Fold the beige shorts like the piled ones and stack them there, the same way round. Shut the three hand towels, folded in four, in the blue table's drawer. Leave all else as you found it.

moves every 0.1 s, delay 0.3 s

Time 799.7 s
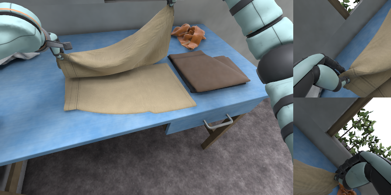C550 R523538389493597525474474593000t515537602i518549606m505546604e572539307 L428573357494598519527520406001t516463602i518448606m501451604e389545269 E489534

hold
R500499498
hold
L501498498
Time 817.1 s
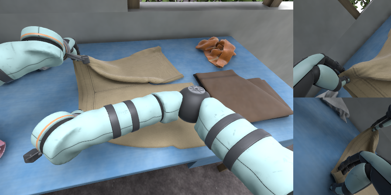C549 R453603303499600505473495596026t513522604i518560605m504560605e531566302 L440577361494594534516534407000t516462602i518448606m501451604e392551272 E489534

Rt504533482i499476490m500486495
Rt503523487i499482492
Rt503525485i498480491m500491497
hold
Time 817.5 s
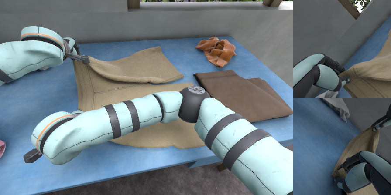C549 R454603303499600504473495596001t515536600i519549603m504551603e531567302 L440577361494594534516534407000t516462602i518448606m501451604e392551272 E489534

Rt505527483i501477489m501490496
Rt505528482i501476488m501489495
hold
Rt505529481i500475487m501488495
hold
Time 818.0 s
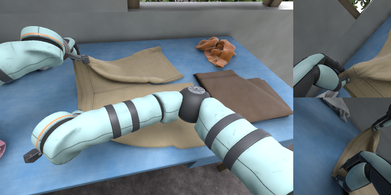C549 R454603303499600504473495596000t514537601i517549604m503549603e531567302 L440577361494594534516534407000t516462602i518448606m501451604e392551272 E489534

hold
Rt504530481i499475487m499488495
Rt504531480
hold
Rt505532479i499474486m501488494
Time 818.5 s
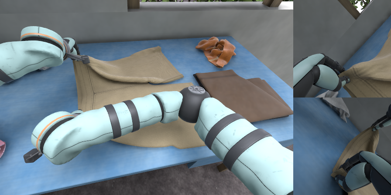C549 R454603303499600504473495596000t514536601i517549604m505548604e531566302 L440577361494594534516534407000t516462602i518448606m501451604e392551272 E489534

hold
R501499499i498473486m502488494
R501497499i499473485
R501495499
R501492499t505533478m501488493
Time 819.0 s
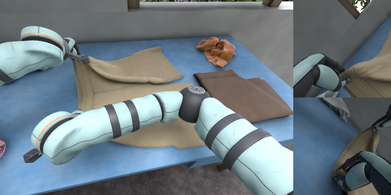C549 R454603303499600504473495596000t514536602i517548605m502547604e531566302 L440577361494594534516534407000t516462602i518448606m501451604e392551272 E489534

R501489499
R501489499m501488494e500499500
R501489499i498472484
R501490499t505533478
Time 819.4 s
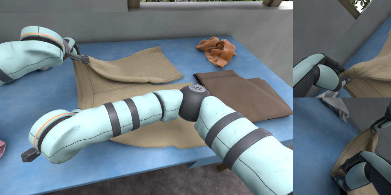C549 R454600303499600504473496596000t514536602i517548605m501545604e531565303 L440577361494594534516534407000t516462602i518448606m501451604e392551272 E489534

R501491499t504533478
R501493499t504533478
R501495499
Ri497471484
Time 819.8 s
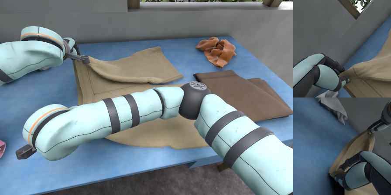C549 R454597303499600504473496596000t516537602i518549605m502542603e530563303 L440577361494594534516534407000t516462602i518448606m501451604e392551272 E489534

Rt503533477i497470483
Rm502492495
hold
hold
Rt502534477
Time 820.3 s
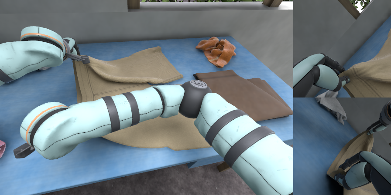C549 R454596303499600504473496596000t516537602i518549606m502541602e530562303 L440577361494594534516534407000t516462602i518448606m501451604e392551272 E489534

R502498499500501500500
hold
Rm498491495
hold
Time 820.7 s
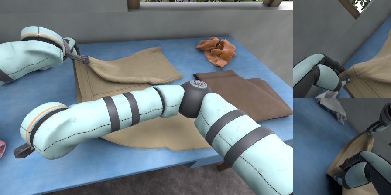C549 R454596303499600504473496596000t518537602i519549606m506542603e530562303 L440577361494594534516534407000t516462602i518448606m501451604e392551272 E489534

hold
hold
hold
Ri497469482
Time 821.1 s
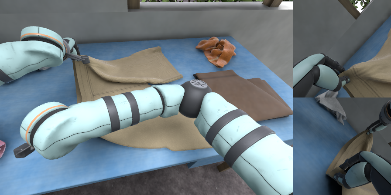C549 R454596303499600504474496596000t517538602i518550606m504539602e530562303 L440577361494594534516534407000t516462602i518448606m501451604e392551272 E489534

R502497499
R504491500500499500500 L501494499
R507484502501497501500 L500489499
R512476505501496501500 L500483498
R516470508501495500500 L500479498
R517468510501494500500 L500478499
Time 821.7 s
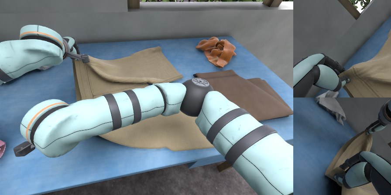C549 R455593304498600505472495596000t517538602i518550606m503539602e532561304 L439576361494594534516534407000t516462602i518448606m501451604e392550272 E489534

R518468511501494500500e520492507 L500479499
R518470511501495500500 L499479499e501489501
R519472512502495501500 L499481498
R520474513502494501500 L500482498501499500500
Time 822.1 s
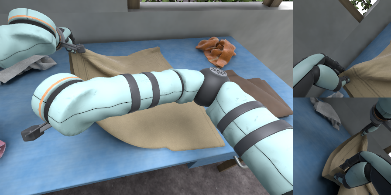C549 R462580308497600506464493593000t517538602i518550606m504539601e540555307 L439567361494594534516534407000t516462602i518448606m501451604e392546272 E489534

R521478514502493500500 L500484498
R522479515502493501500 L500485499501499500500
R524479516502494501500e525509500 L499485499501498500500
R525481518502493501500e525511499 L499486499
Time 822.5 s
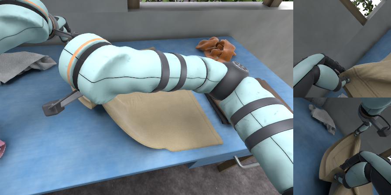C549 R471569314496600509455490589000t517538602i518550606m504538601e551552309 L438560361494594534517535408000t516462602i518448606m501451604e392542272 E489534

R526482519502493501500e526510498 L499487499501498501500
R526482520502493501500e525510497 L499487500501498501500
R526482521502493502500e523510495 L499487500501498500500
R526484522502493502500e520511495 L499488499501498500500
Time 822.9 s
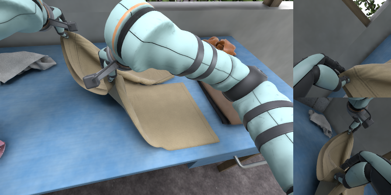C550 R482561322492599511446487583000t517538602i518550606m504538601e562555308 L438555361493593535519536409000t516462602i518448606m501451604e393539272 E489534

R526484522503493501500e517510495 L500488499501498501500
R524485523503493501500 L499489500501498501500
R522485523502494501500 L499489500501498500500
R519485523502494502500 L499489499501498500500
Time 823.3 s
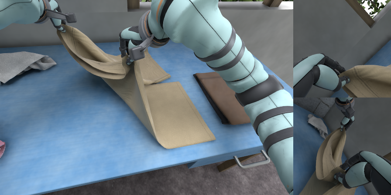C549 R493554333489599513437483576000t517538602i518550606m504538601e572559306 L437550361491593536522537409000t516462602i518448606m501451604e394537273 E489534

R517485524503494502500 L499488499501498500500
R516485525503494502500 L499488499502498500500
R515485526503495502500 L499488499502498501500
R513486527503496503500e492502502 L499488499501497501500
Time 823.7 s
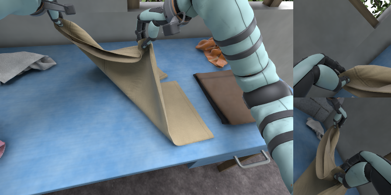C549 R502548344484598514431479569000t518538602i518550606m504538601e576560305 L436546362490593536524538411000t516462602i518448606m501451604e395535273 E489534

R512486529503496503500e489501503 L500489499501497500500
R511487531503496503500i497468482 L500489500502498500500
R510487531503496503500 L498489500502498501500
R509487532504496503500 L498489499502497501500
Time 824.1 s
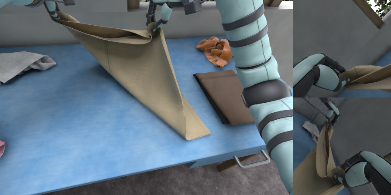C550 R508542356479596516426473562000t518538602i518550606m504538601e574559306 L436541362488592538528539412000t516463602i518448606m501451604e396532274 E489534

R507487532504496502500 L499489499
R506490525503497501500t501533477m501494496 L498491499501498500500
R504493516502498501500 L498494499501498501500m503512494
R503495508m501493496 L498496498501499501500
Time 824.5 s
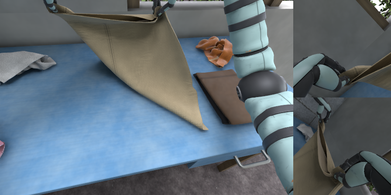C550 R511537371473595518423468555000t518539602i518550606m504538602e568554307 L436537362487591539530541414000t516463602i518448606m501452604e398531275 E489534

Ri497466482
Rt501533476
Ri497466481m501492495
hold
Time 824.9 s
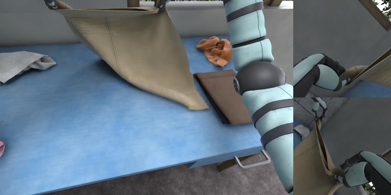C550 R512536376472594519422466553000t518539602i518551607m503539602e566551308 L436536362486591540531542415000t518463603i518448606m504453604e398530275 E489534

R501497498 L499497498
R501492498e496494499 L499493497i497532482e502494499
R502485497501501500500e496487496 L498487497e502487496
R502479495e497479493 L498480496501500500500e504482495
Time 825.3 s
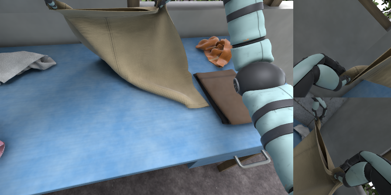C550 R512536376472594519423466553000t518539602i518551607m504538603e566551308 L436536362486591540531542415000t518463603i518448606m504453604e398530275 E489534

R502476495e496473492 L499476495e506479494
R501474497e494469492 L499474496e507477495
R501474498e494468493 L498475498e508478496
R501478499e495471493 L498479500e507480496
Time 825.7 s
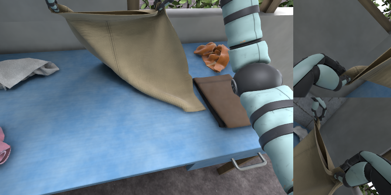C547 R511536380471594520423465553000t518539602i518551607m504538603e564551310 L435536366486590541531543415000t519463603i519449606m504453604e399530276 E489534

R501481499e495474493 L498483500e506482496
R501481499e495474493 L498482499e506482496
R501480498e495474493 L498481498e506482496
R501481497e495474493 L498482498e506483496
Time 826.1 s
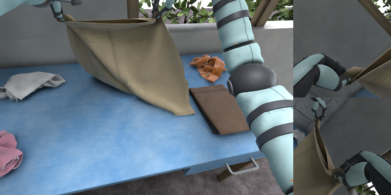C545 R510536386471594520423465553000t518539602i518551607m504538603e561549313 L434537372486590540531543415000t519463603i519449606m504453604e400530280 E489534

R501480498e495472493 L498481498e506481496
R501482499e495473493 L498482498e506482496
R502482499e495473493 L498482499e507483497
R502481499e495472493 L498482499e507482497
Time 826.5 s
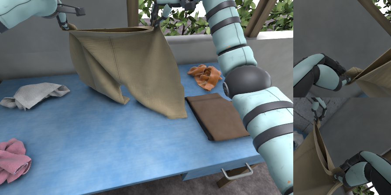C542 R509538391471594520423465553000t518539602i518551607m504538603e559548315 L433538377486590540532543415000t519463603i519449606m504453604e401531283 E489534

R501481498e495472493 L498483499e506482497
R501481498e495471493 L498482499e507481497
R501480498e494469493 L498481498e507481497
R501479498e494467493 L498480498e507480497
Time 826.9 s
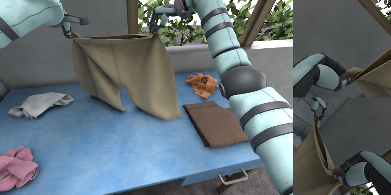C540 R508541396471594520422465553000t518539602i518551607m504538603e556546317 L431541382486590540532543415000t519463603i519449606m504453604e403533285 E489534

R501478498e494465493 L498479499e508479498
R502478498e493464493 L498480499e508479498
R502479498e492463493 L498480499e507479498
R501481498e493465493 L498482499e507480498
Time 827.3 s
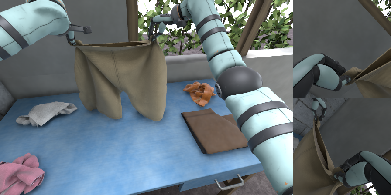C538 R507543401471594520422465553000t518539602i518551607m504538603e553544319 L430543387486590540532543415000t519463603i519449606m504453604e404534288 E489534

R501485498e494469494 L498486499e506482499
R501490498e495478497 L498491499e503489501
R502496498500501499500
hold
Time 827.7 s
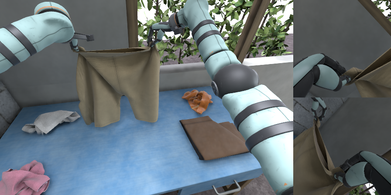C536 R506546406471594519422465552000t518539602i518551607m504538603e550541320 L430546391486590540532543415000t519463603i519449606m504453604e405535291 E489534

hold
hold
hold
hold
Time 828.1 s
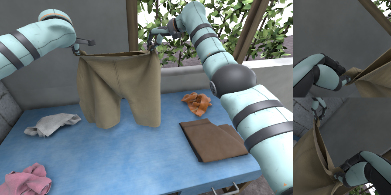C536 R506548406471594519422466553000t518539602i518551607m504538603e549540320 L430547392486590540532543415000t519463603i519449606m504453604e406536291 E489534

E502500
E517501
E537503
E548505
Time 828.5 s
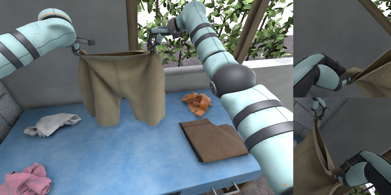C536 R506547406472594519422466553000t518539602i518551607m504538603e550540320 L430547392486590540532543415000t519463603i519449606m504453604e406536291 E489534

E539504
hold
hold
hold
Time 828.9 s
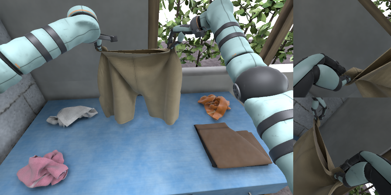C537 R535547403475594524432466565000t518539602i518551607m504538603e564540311 L458547401493590542517543411000t519463603i519449606m504453604e417535305 E498535

hold
hold
hold
hold
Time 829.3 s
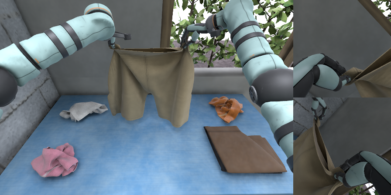C537 R540547401476594525434466567000t518539602i518551607m504538603e566540309 L463547402494590542514543411000t519463603i519449606m504453604e420535308 E500535

hold
hold
hold
hold
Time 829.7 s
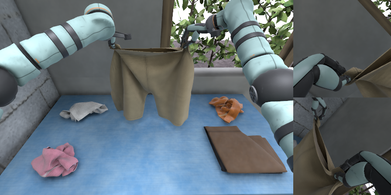C537 R540547401476594525434466567000t518539602i518551607m504538603e566540308 L463547402494590542514543411000t519463603i519449606m504453604e420535308 E500535

R501497496
hold
hold
hold
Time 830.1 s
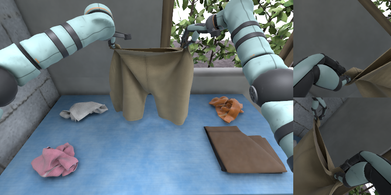C537 R540547401476594525434466567000t518539602i518551607m504538603e566540308 L463547402494590542514543411000t519463603i519449606m504453604e420535308 E500535

hold
hold
hold
hold
